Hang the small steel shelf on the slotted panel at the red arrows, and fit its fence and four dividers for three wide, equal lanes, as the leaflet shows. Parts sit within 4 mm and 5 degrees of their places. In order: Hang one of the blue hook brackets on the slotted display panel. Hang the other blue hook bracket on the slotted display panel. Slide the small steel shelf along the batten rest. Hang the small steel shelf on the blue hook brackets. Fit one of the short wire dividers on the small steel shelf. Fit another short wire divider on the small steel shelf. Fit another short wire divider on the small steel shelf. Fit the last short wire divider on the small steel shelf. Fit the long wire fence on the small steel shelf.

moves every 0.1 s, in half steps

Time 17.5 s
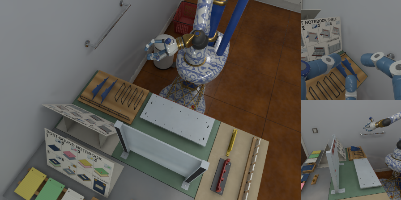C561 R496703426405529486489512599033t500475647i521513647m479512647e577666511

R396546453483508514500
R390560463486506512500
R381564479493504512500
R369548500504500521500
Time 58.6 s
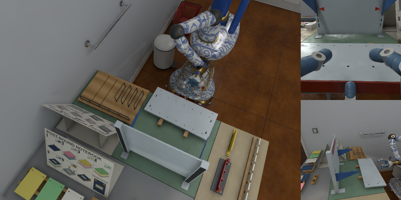C561 R565801427455500411423550539062t500461647i534519647m466519647e543738504

R509572493500504500500
R503564488500504500500
R494540478
R487514470
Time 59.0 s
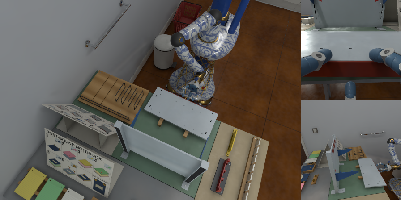C561 R565812423453500412424550541062t500461647i534519647m466519647e545751500

R485496470
R483490473
R484488476
R488486477
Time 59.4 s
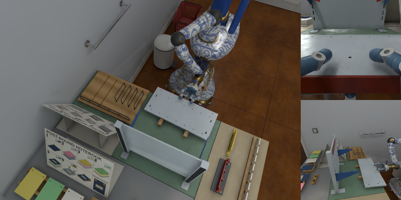C561 R561811417453500412424550541062t500461647i534519647m466519647e545749499

R490486478
R489488480
R492492488
hold
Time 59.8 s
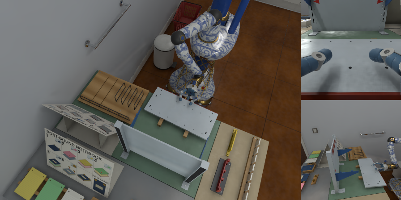C561 R559809414453500412424550541062t500461647i534519647m466519647e546747499

Rm501501500
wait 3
R501500503
hold
R499500502
hold
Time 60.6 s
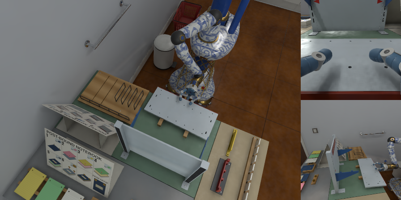C561 R560809414453500412424550541061t500461647i534519647m467520647e545747499

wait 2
R500502500t500506500i495497500m505497500
hold
R500504500t500506500i495497500m505497500
Rt500506500i495497500m505497500
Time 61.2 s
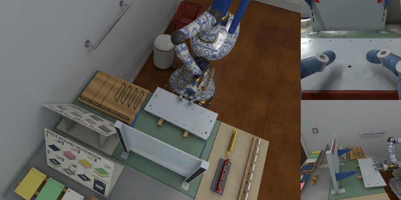C561 R559809414453500412424550541050t500467647i529516647m471517647e546747499

R500504500t500506500i495497500m505497500
Rt500506500i495497500m505497500
R500504500t500506500i495497500m505497500
Rt500506500i495497500m505497500
